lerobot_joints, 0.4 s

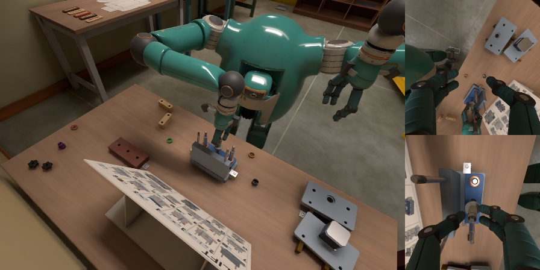R joints 98 48 -73 112 -84 89 92, 395 -66 138, 0 -1 -100, -99 14 0, 23, tips 0 -21 145, 12 19 147, -12 19 146. L joints 111 83 -59 121 -55 105 83, 320 224 333, 0 0 -100, 98 21 -1, 50, tips 0 34 146, 12 -33 147, -12 -33 146. Torso joints 473. Base. Camera 851 4 682, -63 -19 -75, -34 94 6
{"right_j1.pos": 98.0, "right_j2.pos": 48.0, "right_j3.pos": -73.5, "right_j4.pos": 111.7, "right_j5.pos": -84.3, "right_j6.pos": 89.0, "right_j7.pos": 92.4, "right_grip.pos": 19, "right_thumb_x.pos": 0.0, "right_thumb_y.pos": -21.3, "right_thumb_z.pos": 145.4, "right_index_x.pos": 11.5, "right_index_y.pos": 19.3, "right_index_z.pos": 146.5, "right_middle_x.pos": -11.5, "right_middle_y.pos": 19.2, "right_middle_z.pos": 146.5, "left_j1.pos": 111.1, "left_j2.pos": 82.6, "left_j3.pos": -58.9, "left_j4.pos": 121.3, "left_j5.pos": -55.1, "left_j6.pos": 105.2, "left_j7.pos": 83.3, "left_grip.pos": 40, "left_thumb_x.pos": 0.0, "left_thumb_y.pos": 34.0, "left_thumb_z.pos": 145.5, "left_index_x.pos": 11.5, "left_index_y.pos": -33.4, "left_index_z.pos": 146.9, "left_middle_x.pos": -11.5, "left_middle_y.pos": -33.0, "left_middle_z.pos": 146.3, "t1.pos": 472.7, "forward.pos": 0.0, "left.pos": 0.0, "turn_left.pos": 0.0}

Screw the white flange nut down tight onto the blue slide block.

{"right_j1.pos": 97.4, "right_j2.pos": 47.7, "right_j3.pos": -72.5, "right_j4.pos": 111.8, "right_j5.pos": -84.9, "right_j6.pos": 89.7, "right_j7.pos": 42.2, "right_grip.pos": 19, "right_thumb_x.pos": 0.0, "right_thumb_y.pos": -21.6, "right_thumb_z.pos": 145.4, "right_index_x.pos": 11.5, "right_index_y.pos": 19.4, "right_index_z.pos": 146.4, "right_middle_x.pos": -11.5, "right_middle_y.pos": 20.0, "right_middle_z.pos": 146.6, "left_j1.pos": 110.9, "left_j2.pos": 82.5, "left_j3.pos": -59.0, "left_j4.pos": 121.3, "left_j5.pos": -55.2, "left_j6.pos": 105.1, "left_j7.pos": 83.3, "left_grip.pos": 39, "left_thumb_x.pos": 0.0, "left_thumb_y.pos": 33.3, "left_thumb_z.pos": 145.2, "left_index_x.pos": 11.5, "left_index_y.pos": -33.3, "left_index_z.pos": 147.0, "left_middle_x.pos": -11.5, "left_middle_y.pos": -32.3, "left_middle_z.pos": 146.5, "t1.pos": 473.1, "forward.pos": 0.2, "left.pos": -0.1, "turn_left.pos": 0.0}
